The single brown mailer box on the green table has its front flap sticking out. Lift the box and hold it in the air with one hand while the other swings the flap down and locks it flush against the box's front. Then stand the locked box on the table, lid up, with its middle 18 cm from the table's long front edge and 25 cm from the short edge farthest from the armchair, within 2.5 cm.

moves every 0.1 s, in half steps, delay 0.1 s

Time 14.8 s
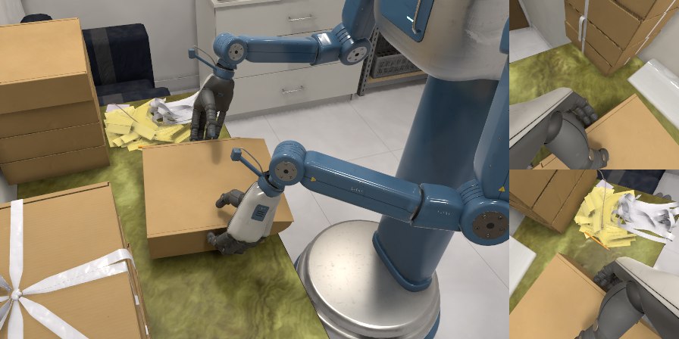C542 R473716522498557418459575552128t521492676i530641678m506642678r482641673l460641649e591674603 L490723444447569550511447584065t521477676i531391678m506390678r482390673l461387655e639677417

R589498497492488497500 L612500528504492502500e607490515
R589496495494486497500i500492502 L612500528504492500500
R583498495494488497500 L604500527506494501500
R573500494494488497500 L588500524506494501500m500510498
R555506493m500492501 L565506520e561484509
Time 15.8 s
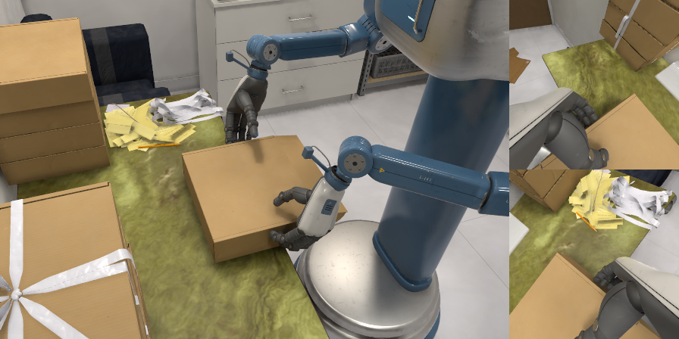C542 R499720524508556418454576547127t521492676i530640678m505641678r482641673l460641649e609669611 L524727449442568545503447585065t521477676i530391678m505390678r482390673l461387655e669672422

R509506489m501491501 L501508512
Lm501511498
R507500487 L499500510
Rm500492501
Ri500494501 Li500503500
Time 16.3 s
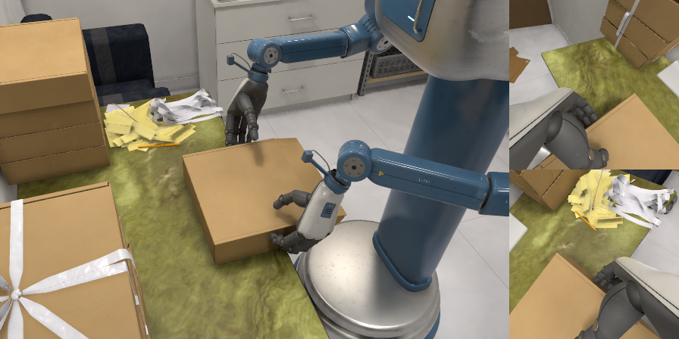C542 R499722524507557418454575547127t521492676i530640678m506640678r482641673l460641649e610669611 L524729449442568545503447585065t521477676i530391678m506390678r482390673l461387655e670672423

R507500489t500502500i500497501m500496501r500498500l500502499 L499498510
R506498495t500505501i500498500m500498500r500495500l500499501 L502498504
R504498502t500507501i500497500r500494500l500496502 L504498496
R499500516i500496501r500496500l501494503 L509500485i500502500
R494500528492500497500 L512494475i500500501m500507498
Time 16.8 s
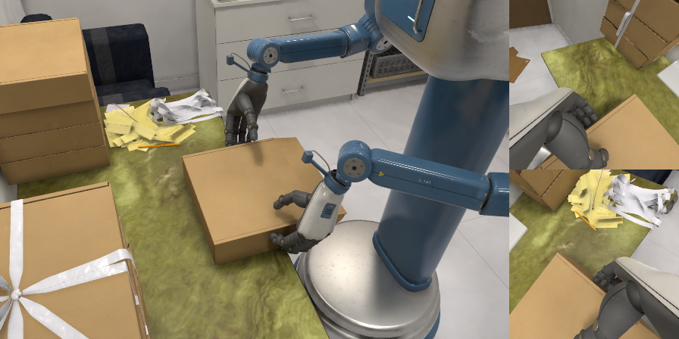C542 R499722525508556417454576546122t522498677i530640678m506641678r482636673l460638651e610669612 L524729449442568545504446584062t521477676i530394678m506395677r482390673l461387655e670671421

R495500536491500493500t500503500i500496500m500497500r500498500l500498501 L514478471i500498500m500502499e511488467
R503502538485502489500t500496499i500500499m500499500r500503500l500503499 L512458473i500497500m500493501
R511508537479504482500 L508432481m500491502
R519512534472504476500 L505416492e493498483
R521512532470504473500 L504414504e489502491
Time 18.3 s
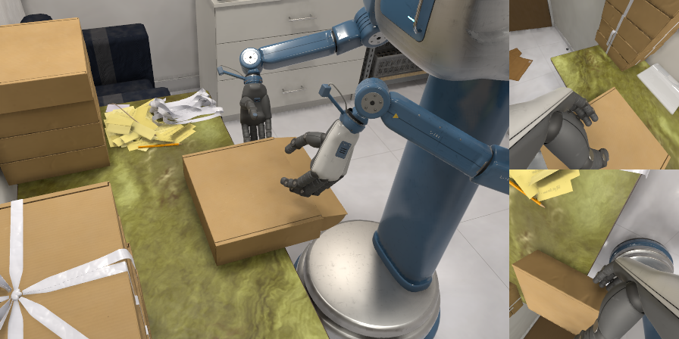C542 R507733545513496401501600496121t521496676i530637678m506637678r482638673l461637651e606668615 L530696475440566546506446584065t521477676i530391678m506391678r482390673l461387655e669674438

R501548488 L515472584e478510524
R507526470502500500500 L515472586e488506549
R510510455 L514470590502502502500e492502566
R515500441 L516470594502502504500e492500568
R516498433 L516470592e492500568
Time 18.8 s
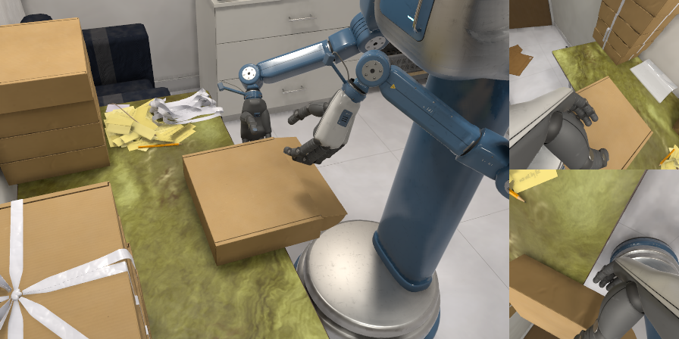C542 R508742540513496401501600496121t521496676i530637678m506637678r482638673l461637651e604670611 L533690495439565545506447584065t521477676i530391678m506391678r482390673l461387655e666675447

R516498433 L513474579502500504500e493498560
R515498443 L508484547e495498536
R509498467 L503494516e497500512
R505496484 Le498500498
hold
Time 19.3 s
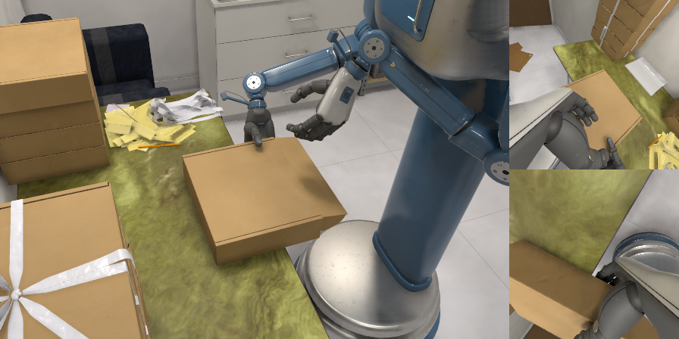C542 R511742526513496401501600496121t521496676i530637678m506637678r482638673l461637651e608672605 L535685511437563545507447584065t521477676i530391678m506391678r482390673l461387655e664675459

L502498498500502500500
hold
hold
Rt500504500i500495500m500496500r500496500l500496502
Rt500508500i500492500m500493500r500493500l500493503
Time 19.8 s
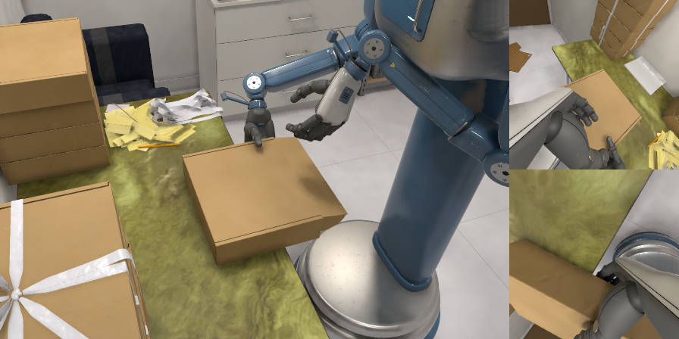C542 R511742526513496401501600496119t522496677i530636678m506637678r482637673l461636651e608672605 L535685511437563546508447584065t521477676i530391678m506391678r482390673l461387655e664675458

Rt500510500i500490500m500490500r500490500l500491503
Rt500511500i500490500m500490500r500490500l500491502
Rt500511500i500489500m500489500r500489500l500493501
Rt500511500i500489500m500489500r500489500l500494500
Rt500504500i500494500m500495500r500495500l500495500
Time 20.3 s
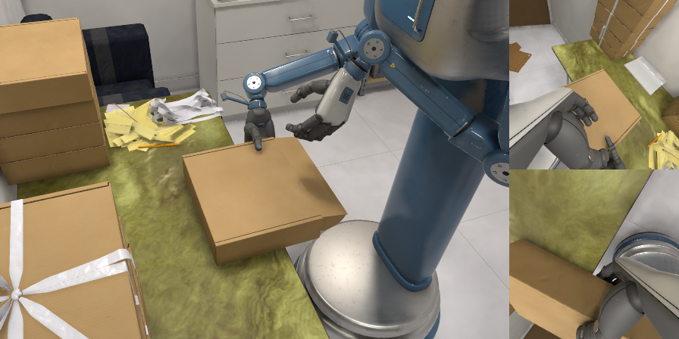C542 R511742526513496401501600496086t522512677i530619678m506620678r482620673l461622655e608672605 L535685511437563546508447584065t521477676i530391678m506391678r482390673l461387655e664675458

Rt500497500i500499500m500495500r500495500
Rt500508500i500496500m500499500r500499500l500497500
Rt500520499i500491500m500497500r500498500
Rt501529497i499487499m500496499r500497500
Rt501526498m500495499
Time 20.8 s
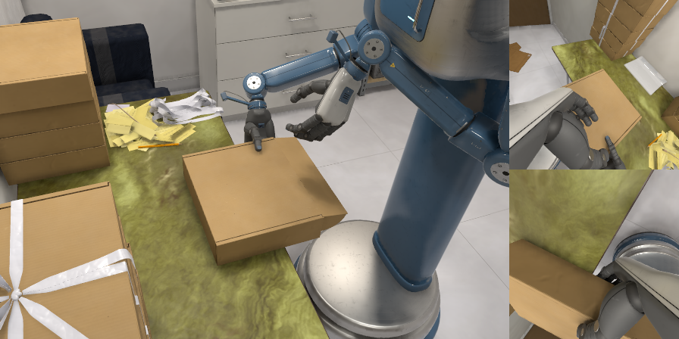C542 R511742526513496401501600496083t522514677i530617678m506618678r482618673l461617655e608672605 L535685511437563546508447584065t521477676i530391678m506391678r482390673l461387655e664675458

Rt501527497i499485499m500492499l500498500
hold
R502496498
R500488498t500527497i500485499l500498500
R498472496
R495456492
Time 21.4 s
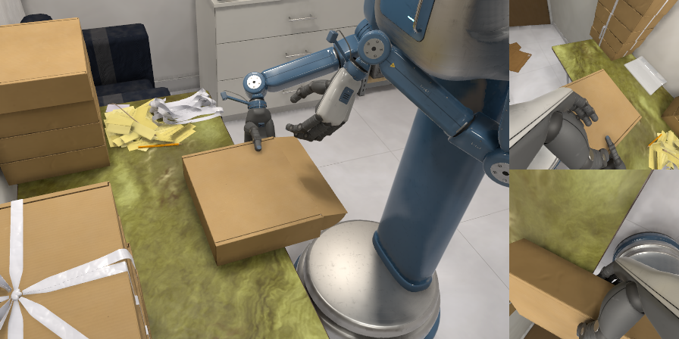C542 R511740526513497401501600497082t523514677i530617678m506618678r482618673l461616655e608672606 L535685511437563546508447584065t521477676i530391678m506391678r482390673l461387655e664675458

R491442489
R489436485
R484436481
R474442470
R463450459t498527497r500496500l500498500
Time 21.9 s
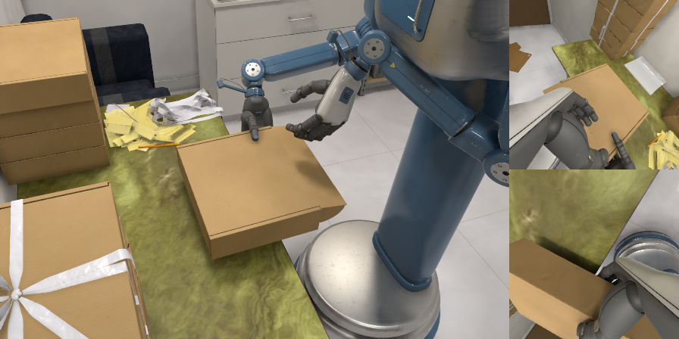C542 R508727523513498401501600498082t523514677i530617678m506618678r482618673l461616655e608671608 L535685511437563546508447584065t521477676i530391678m506391678r482390673l461387655e664675458

R452458450
R449466443
R447468443
R450470446
R454472450
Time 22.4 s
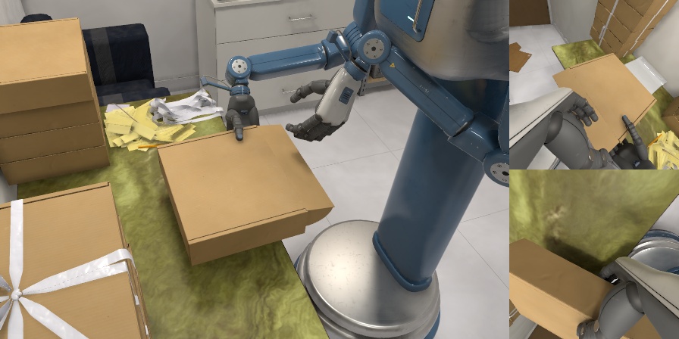C542 R494717509513497401501600498082t523514677i530617678m506618678r482617673l461616655e594675601 L535685511437563546508447584065t521477676i530391678m506391678r482390673l461387655e664675458

R463478459t497527497l501498500
R474484470
R487490483
hold
hold
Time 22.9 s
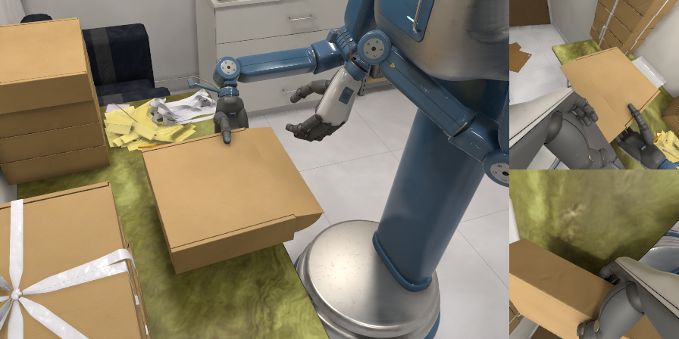C542 R488715502513498401501600498082t522514677i530617678m506618678r482617673l461616654e588676597 L535685511437563546508447584065t521477676i530391678m506391678r482390673l461387655e664675458

hold
R502496498496500502500
Rt496527497
hold
hold
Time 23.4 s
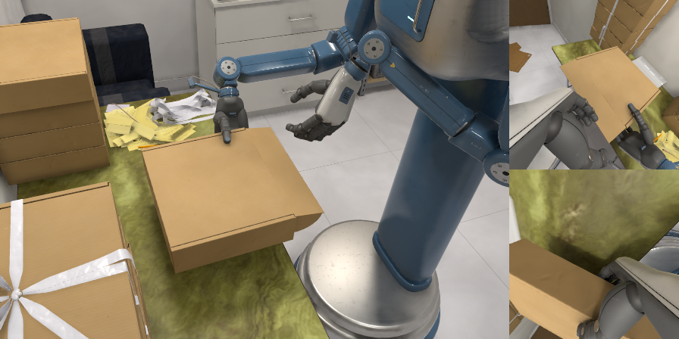C542 R488714502513497401501600497082t522514677i530617678m506618678r482617673l461616654e588676597 L535685511437563546508447584065t521477676i530391678m506391678r482390673l461387655e664675458

hold
L498508498
L493520493500498500500
L483538489
L475550486500496500500
L475556486e485504487
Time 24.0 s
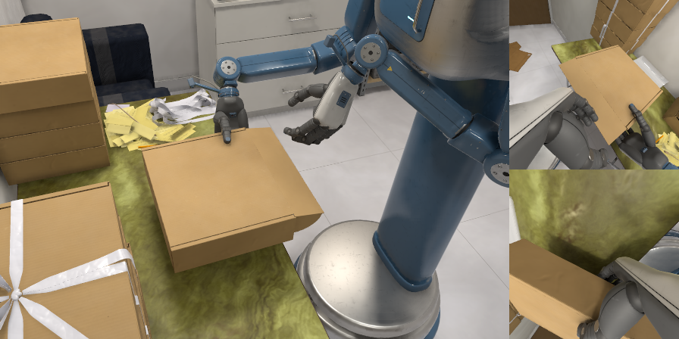C542 R488714502513497401501600497082t522514677i530617678m506618678r482617673l461616654e588676597 L532690510437563545507447584065t521477676i530391678m506391678r482390673l461387655e664676457

L481554488e487504485
L487548491500498500500e489504485
L489544493m500499500e491502491
L487540493e487504491
L483536491m499499500
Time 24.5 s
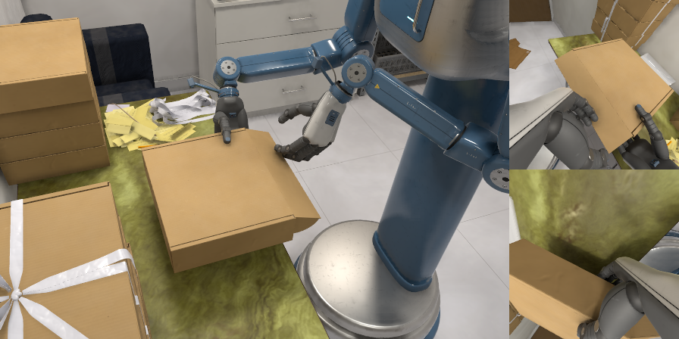C542 R488714502513497401500600497082t521514677i530617678m506618678r482617673l461616654e588676597 L527703507436563544506447584065t521477676i530391678m506391678r482390673l461387655e661677453

L477532490
L475528488
L475520488
L477514488i500499500
L481506490
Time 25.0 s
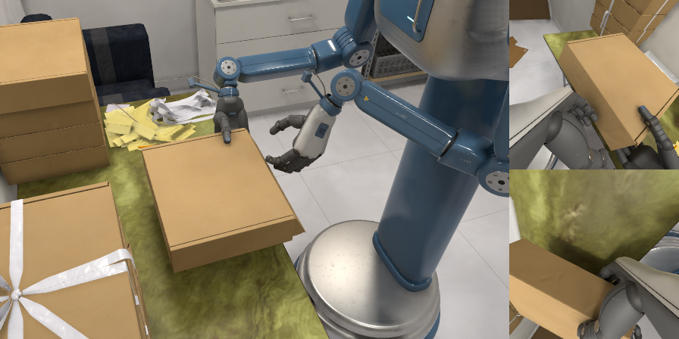C542 R488714502513497401500600497082t521514677i530617678m506618678r482617673l461616654e588676597 L520711505436563544506447584065t521477676i530391678m505390678r482390673l461387655e657678452

L485504493e478504496
L487502493
L489502493
L490502495
L496500498
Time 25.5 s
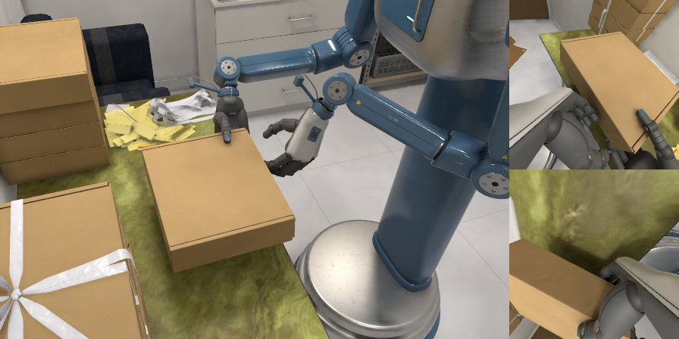C542 R488714502513497401500600497082t521514677i530617678m506618678r482617673l461616654e588676597 L516712503436563544505447584065t521477676i530391678m505390678r482390673l461387655e654679452

L504498500i500498500
L514498503
L529498509i500499500
L539498513500500500500i500501500e524494500
L537496511
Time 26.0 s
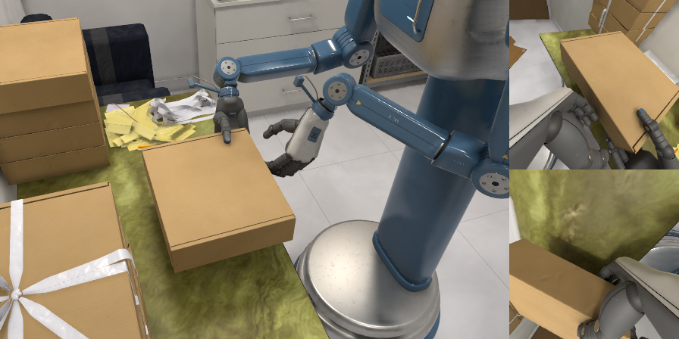C542 R488714502513497401501600497082t521514677i530617678m506618678r482617673l461616654e588676597 L519712504436563544506447584066t521477676i530389678m505390678r482390673l461387655e657678452

L527498508
L516500503
hold
hold
hold
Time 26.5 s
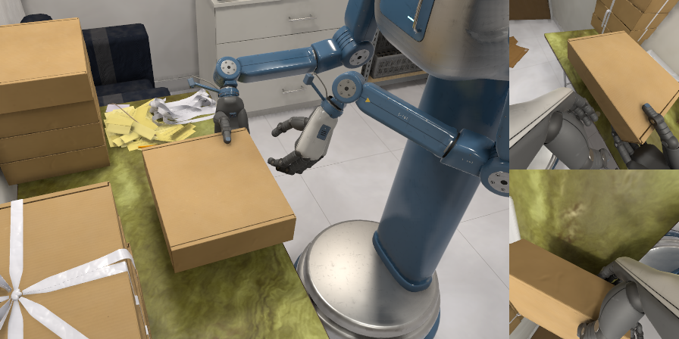C542 R488714502513497401501600497082t521514677i530617678m506618678r482617673l461616654e588676597 L523712506436563544505447584066t521477676i530390678m505390678r482390673l461387655e660677452

R509498493 L509500493498500500500
R515502485 L515502483496498498500
R531506470496500500500 L531508465494496496500
R542510459 L545512448493494493500e528492474
R553514446t496527497r501496499l500497501e533504485 L556516434491494491500e537490463
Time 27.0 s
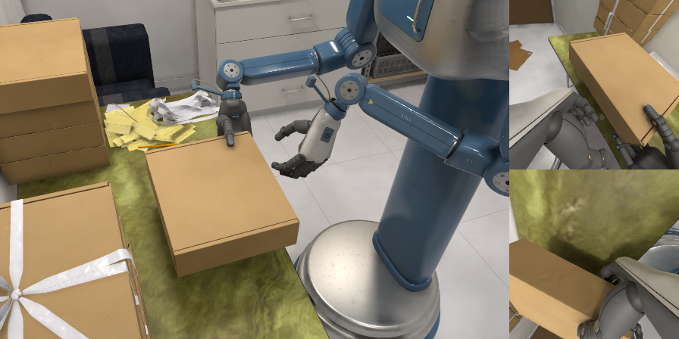C542 R492716497513496401501600496082t521514677i530617678m506618678r482617673l461616654e592677595 L528714500438567540502450586066t521477676i530390678m505390678r482390673l461387655e664676449

R557518441e528498504 L558518427489494491500e539488461
R562520437e530498503 L563522423487492489500e545484464
R563520439498502500500e535500493 L565524421485492489500e545482464
R563520439e528498500 L565522423485492489500e545480464
R561520439e520498504 L563522425487492491500e543480466
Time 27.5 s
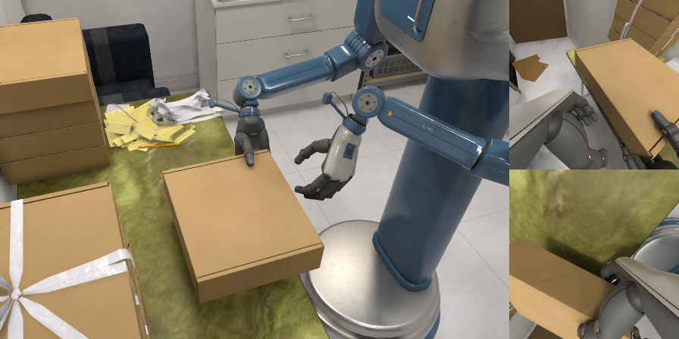C542 R507721482512496401501600496082t521514677i530617678m506618678r482618672l461616655e600677595 L544720481442576529493460591066t521477676i530390678m505390678r482390673l461387655e675672439

R559520441 L560522427487490491500e541480465
R559520441e519500494 L561522425487492489500e539480465
R559518439e512498501 L563522423485492489500e539476465
R564520437498500500500e514498497 L565522421485492489500e539474465
R563520439496502500500e508500499 L565522423485490489500e537474465
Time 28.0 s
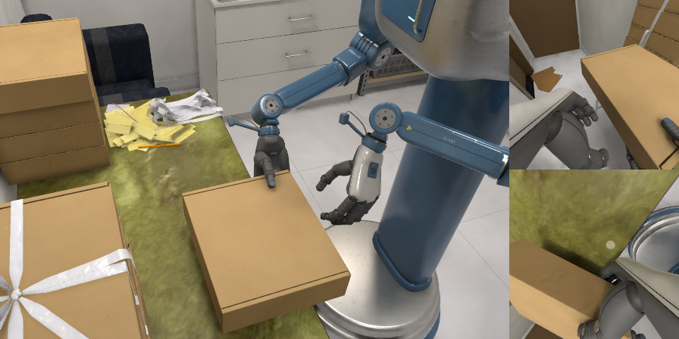C542 R522727467512496401501600496082t521514677i530617678m506618678r482618672l461616655e604676594 L560726461447583517484471594066t521477676i530390678m505390678r482390673l461387655e686666430

R561520441e508500497 L561522425487492489500e533476467
R557520447e504500496 L558522431487492489500e531476468
R552520450e494502497 L552522436489492491500e526478472
R544524460e492502497 L543524445491494493500e520482478
R532526473 L530526456493496493500e511488483
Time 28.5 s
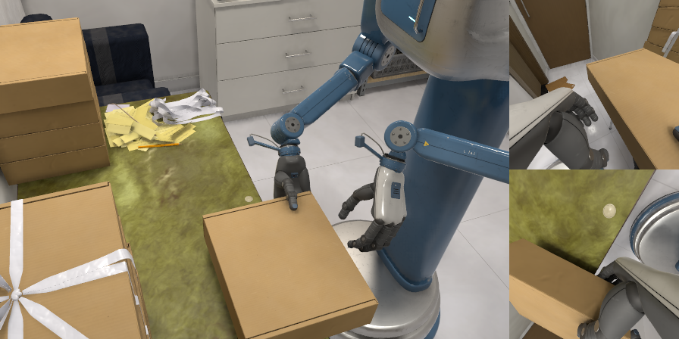C542 R535733453511495401501600495082t521514677i530617678m506618678r482618672l461616655e604677593 L573732443453588506476481595066t521477676i530390678m505390678r482390673l461387655e694660421

R517528485 L516526471494496496500e501496490
R508528495e484502501 L506524482
R502526500e477502506 L497522490
R500522504 L495518492
R500514502 L496514496
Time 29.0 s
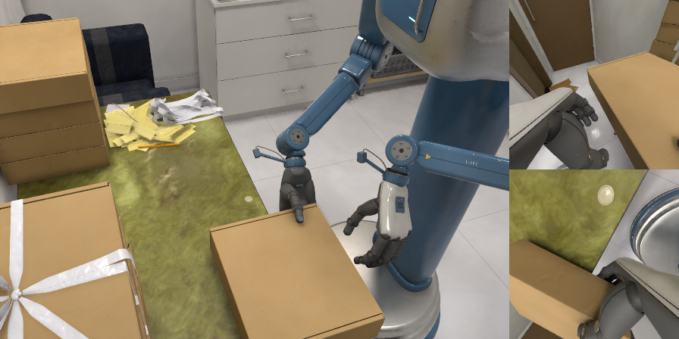C542 R538740451511495401501600495082t521514677i530617678m506618678r482618672l461616655e602677592 L575738438455589503474484595066t521477676i530390678m505390678r482390673l461387655e693659419

R502510502502500500500t498520498i500489499m500494499r500497500l500498500 L500508498
Rt499507500i500496500m500498500r500499500l500499500
Rt500499500i500501500m500501500r500501500l500501500
hold
R500498502498500500500i500501500m500501500r500501500l500501500
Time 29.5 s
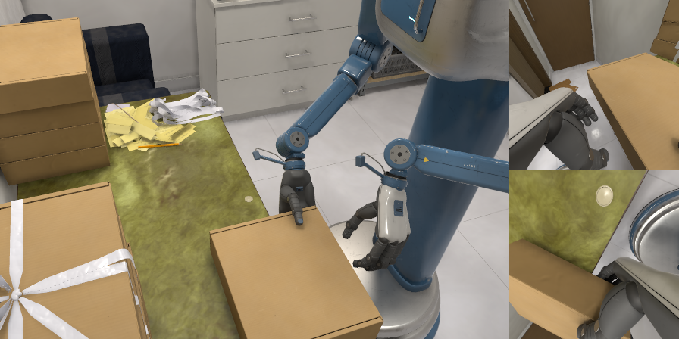C542 R538742451511496401501600496086t521512677i530619678m506619678r482619672l461617655e602677592 L575740437455589503474484595066t521477676i530390678m505390678r482390673l461387655e693660419

Rt500499500i500501500m500501500r500501500l500501500 L500498502
Rt500497500i500503500m500503500r500503500l500502500
Rt500494500i500507500m500507500r500508500l500510500
Rt500492500i500511500m500511500r500510500l500514498
Rt500491500i500511500m500511500r500510500l501510498
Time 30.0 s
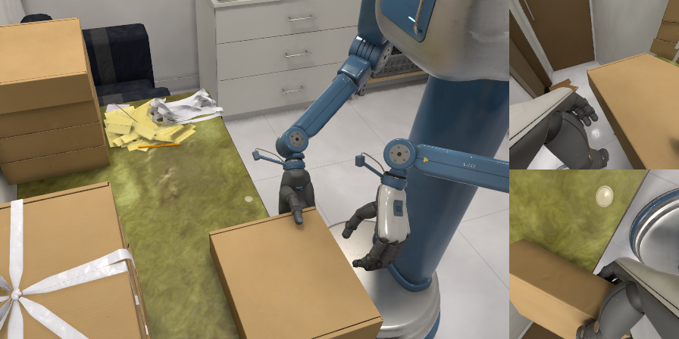C542 R537741451511495401501600495099t521506677i530626678m505627678r482627673l461629654e602677592 L575740437455589503474484595066t521477676i530390678m505390678r482390673l461387655e693660419

Rt500494500i500506500m500506500l500507497
Ri500501500m500501500
Rl499502499
Rt500501500
Rl500499501
Rl500499501
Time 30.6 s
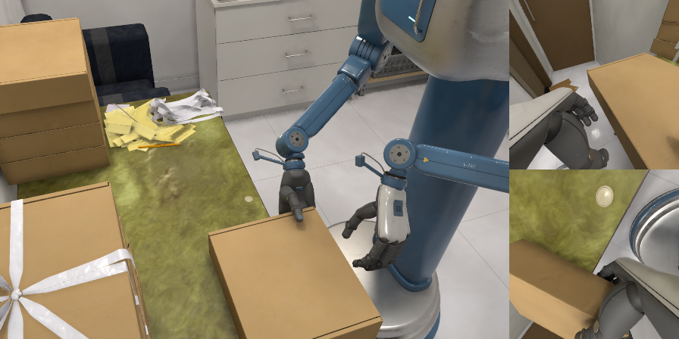C542 R537741451511495401501600495110t521501677i530632678m505632678r482633673l461635652e602677592 L575740437455589503474484595066t521477676i530390678m505390678r482390673l461387655e693660419

hold
hold
Rl500501500
hold
R502498502 L502498502
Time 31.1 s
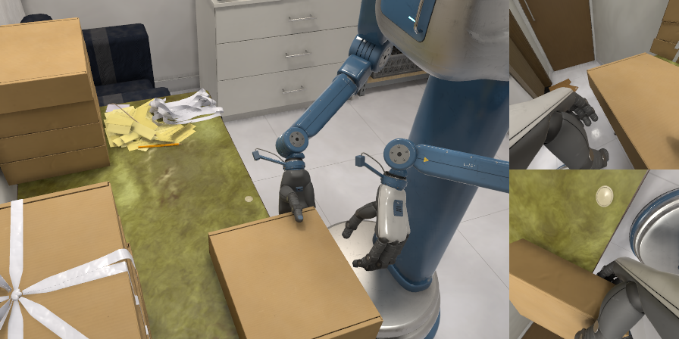C542 R537741451511495401501600495110t521501677i530632678m505632678r482633673l461634652e602677592 L575740437455589503474484595066t521477676i530390678m505390678r482390673l461387655e693660419

L502498504
hold
hold
hold
R499500512
R496500526
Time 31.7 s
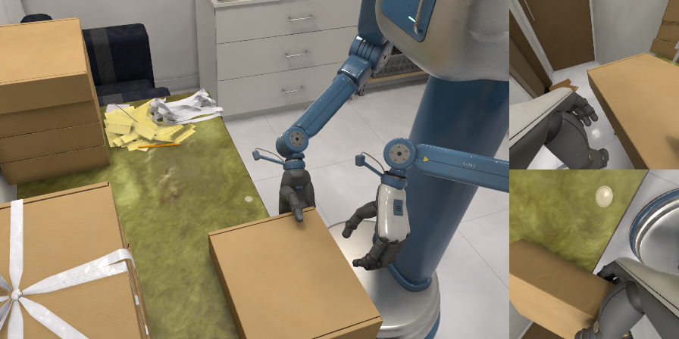C542 R538741451511495401501600495110t521501677i530632678m505632678r482633673l461634652e602677592 L575740438455589503474484595066t521477676i530390678m505390678r482390673l461387655e693660420

R492500545
R489498559
R484498573 L498498500
R482494575 L496498500
R484486571 L488498497
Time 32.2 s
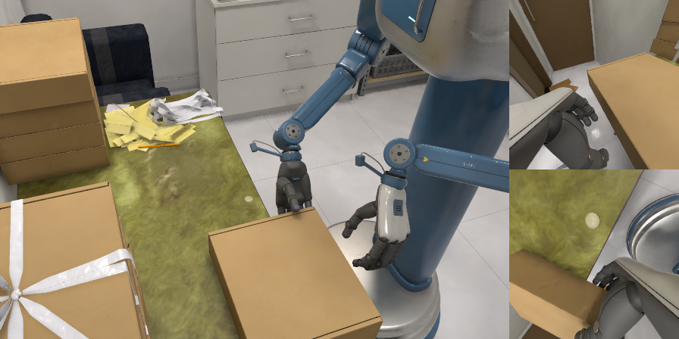C542 R534742464511496401501600496110t521501677i530632678m505632678r482633673l461634652e601674603 L574739437455589503474484595066t521477676i530390678m505390678r482390673l461387655e693660420

R485474563 L478500494
R481454555 L461500489
R480438550 L449500484e458524496
R478432546 L441498481498502500500e452526494
R480432544 L438496479e450526496
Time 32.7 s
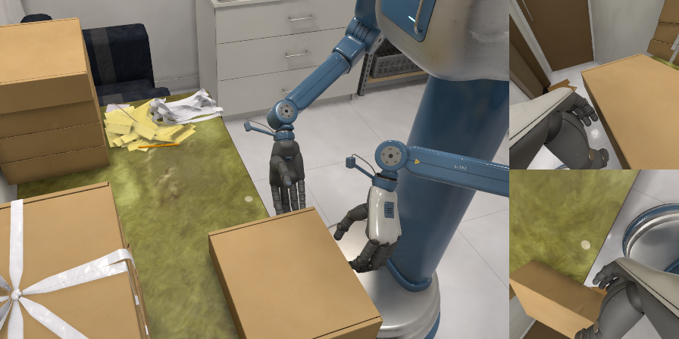C542 R530732479511496401501600496110t521501677i530632678m505632678r482633673l461634652e600669616 L566740435455589502474484595066t521477676i530391678m505390678r482390673l461387655e685664420

R478430544 L436498478e448526500
R480428546 L432498476e444524497
R480432544 L434498476e446522497
R483436539 L438496477e448520498
R485450531 L443496481e452518498
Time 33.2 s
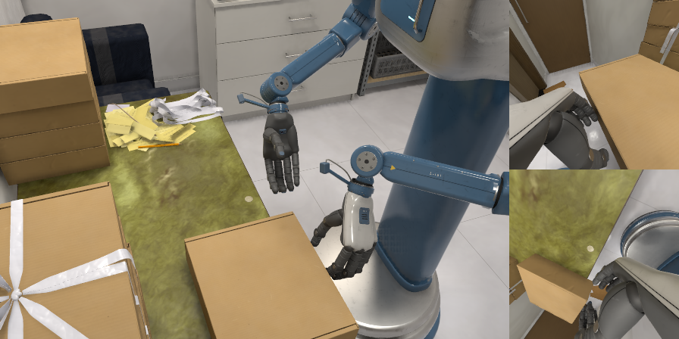C542 R524715490511496401502600497110t521501677i530632678m505632678r482633673l461634652e598663627 L549740429455589502474485596065t521477676i530391678m505390678r482390673l461387655e672670419

R492464521 L447498481e454516498
R497482510 L455498484e460512499
L465498487e468510497
R502498500 L477498492
L488498495
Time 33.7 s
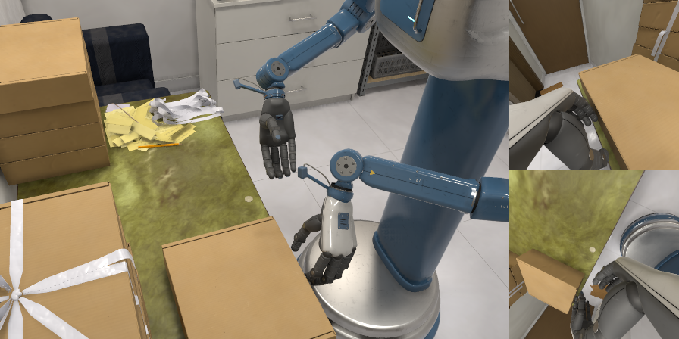C542 R522709494511496401502600496110t521501677i530632678m505632678r482633673l461634652e597661630 L537740425455590502474485595065t521477676i530391678m505390678r482390673l461387655e663673419

L494498497
hold
hold
R502498498 Li501499501
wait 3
R502498498 L502498498
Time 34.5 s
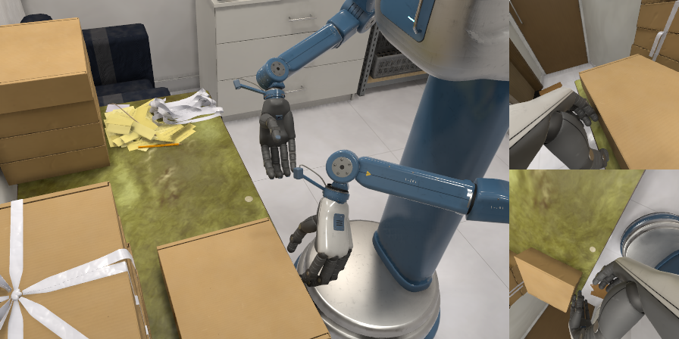C542 R522709494511495401501600495110t521501677i530632678m505632678r482633673l461634652e597661630 L536740425455589502474485596066t521477676i530390679m505390678r482390673l461387655e662674419

hold
L502500498i500500499
hold
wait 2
L512492503
L522484506
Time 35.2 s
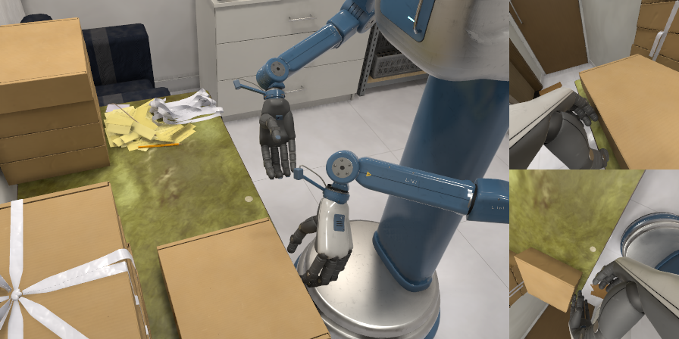C542 R522709494511495401502600495110t521501677i530632678m505632678r482633673l461634652e597661630 L537739424455589502475485596066t521477676i530390678m505390678r482390673l461387655e663673419

L537470511
L545458514e537486495
L543438514e533486493
L527420508e519490492
L514406503e504498494
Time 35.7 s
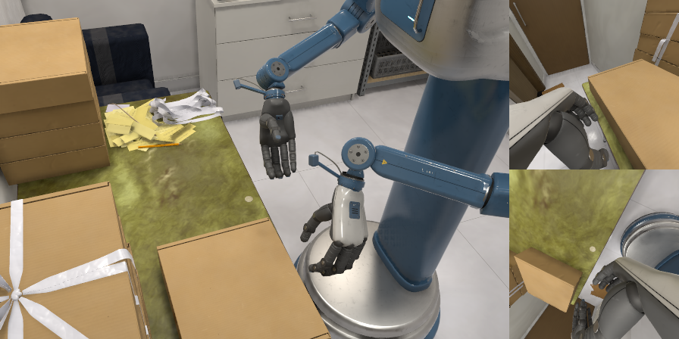C542 R523709494511495401501600495110t521501677i530632678m505632678r482633673l461634652e597661630 L545727427455589502475485596066t521477676i530390678m505390678r482390673l461387655e671671418

L504396500e490502495
L500394500e482506496
L498398500e484510521
L500422500e494514548
L502446500e503512558
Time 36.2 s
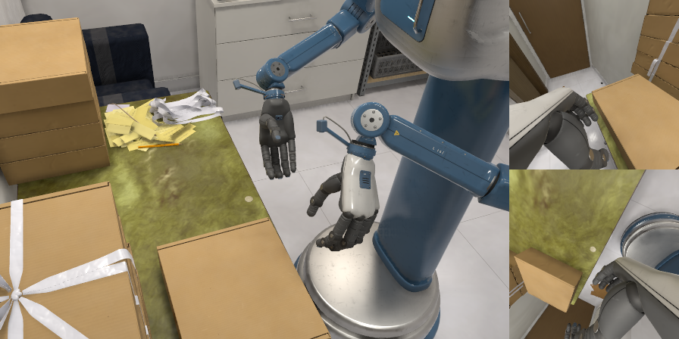C542 R522709494512495401502600495110t521501677i530632678m505632678r482633673l461634652e597661630 L546703427455589502475485596066t521477676i530390678m505390678r482390673l461387655e669672421

L502474500e505506541
hold
hold
L502500498
hold
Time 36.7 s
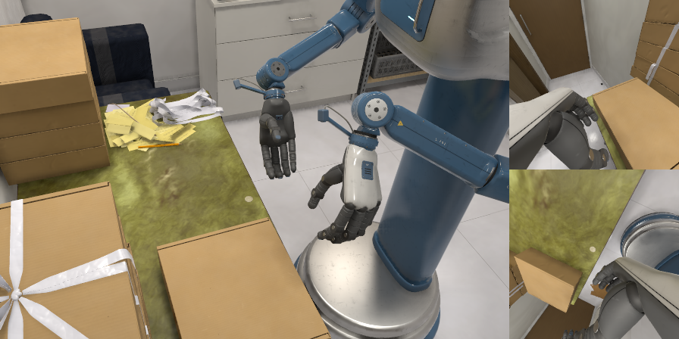C542 R522709494511495401502600495110t521501677i530632678m505632678r482633673l461634652e597661630 L546700427455589502475485596066t521477676i530390678m505390678r482390673l461387655e669673426

hold
hold
hold
hold
hold
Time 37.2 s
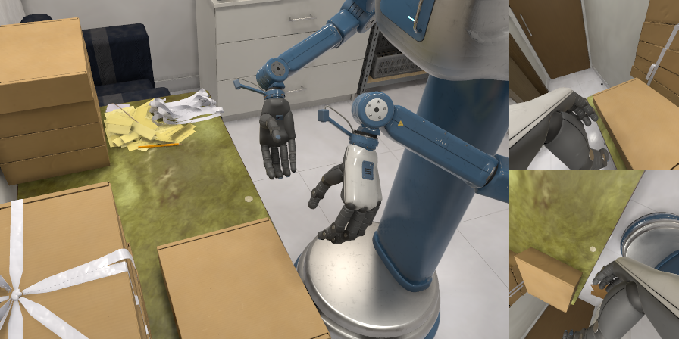C542 R522709494511495401501600495110t521501677i530632678m505632678r482633673l461634652e597661630 L546700427455589502474485596066t521477676i530390678m505390678r482390673l461387655e669673426

hold
hold
hold
hold
hold
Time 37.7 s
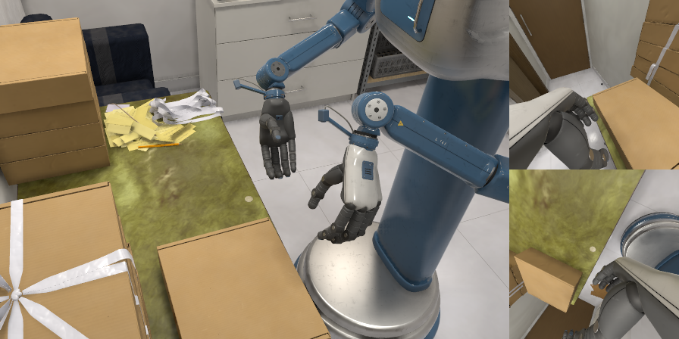C542 R522709494511495401502600495110t521501677i530632678m505632678r482633673l461634652e597661630 L546700427455589502474485596066t521477676i530390678m505390678r482390673l461387655e669673426

done
